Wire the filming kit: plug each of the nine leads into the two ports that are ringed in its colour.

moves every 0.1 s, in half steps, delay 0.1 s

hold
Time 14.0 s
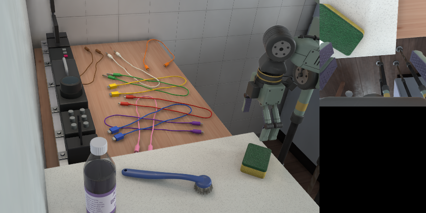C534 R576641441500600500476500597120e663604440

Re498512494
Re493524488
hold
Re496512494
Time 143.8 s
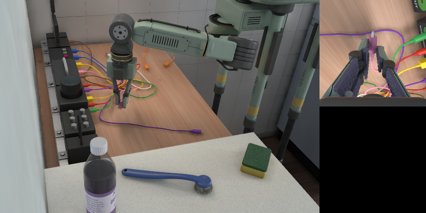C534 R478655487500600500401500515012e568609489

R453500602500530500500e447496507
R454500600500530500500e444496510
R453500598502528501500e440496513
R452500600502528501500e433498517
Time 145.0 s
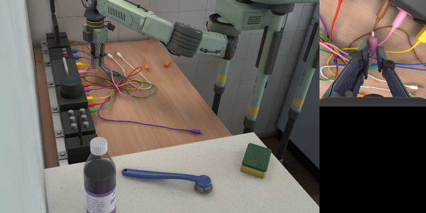C534 R448655551500600500430500571012e526607503

R452500600500530500500e428502560
R455500599501530503500e431502563
R455500599501528503500e434506566
R455500599502526501500e436508573
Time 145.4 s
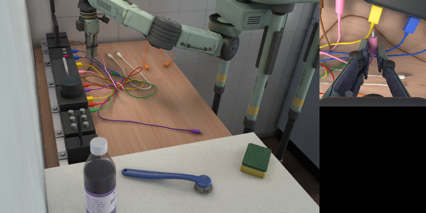C534 R439655572501600500447500585012e510607516

R452500602500526500500e439506583
R453502598499522502500e445508585
R454504596501516503500e451510585
R456520584501510503500e458516578
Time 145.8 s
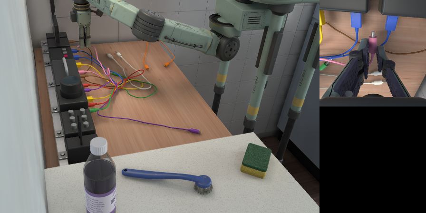C534 R428655593501600500462501593012e497609533

R459534568e466522567
R469538540e477522541
R481532517
R493518502
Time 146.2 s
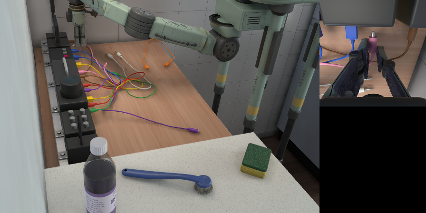C534 R421662605500600500465500594012e489613548

hold
hold
hold
hold
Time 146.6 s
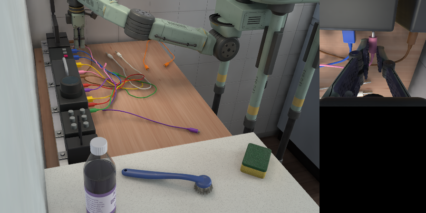C534 R421663606500600500465500594012e489614547

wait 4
R498500499
R495500496
R494502494500502500500
R491502495
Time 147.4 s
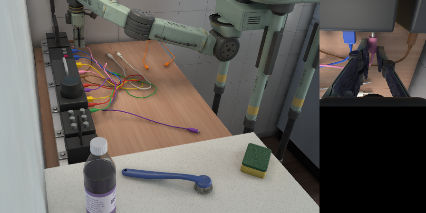C534 R420663605500600500465500594012e489614548

R489500496
R489500496
R489500496
R489500494
